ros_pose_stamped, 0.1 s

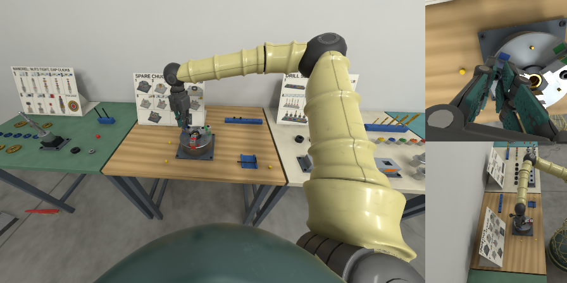R 719 -28 989, 0 0 -100, -70 -72 0, 11. Base. Head -15 45. Camera 129 -22 1426, 68 -18 -71, -26 -97 0
pose: {position: {x: 0.7189, y: -0.0279, z: 0.9886}, orientation: {x: -0.927, y: 0.376, z: 0.000, w: 0.000}}
gripper: {position: 0.0110}
base: {forward: 0.0000, left: 0.0000, turn_left: 0.000}
head: {pan: -0.261, tilt: 0.785}

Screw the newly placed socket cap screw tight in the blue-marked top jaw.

pose: {position: {x: 0.7190, y: -0.0273, z: 0.9883}, orientation: {x: -0.984, y: 0.177, z: -0.002, w: 0.001}}
base: {forward: 0.0001, left: 0.0000, turn_left: 0.000}
head: {pan: -0.259, tilt: 0.784}
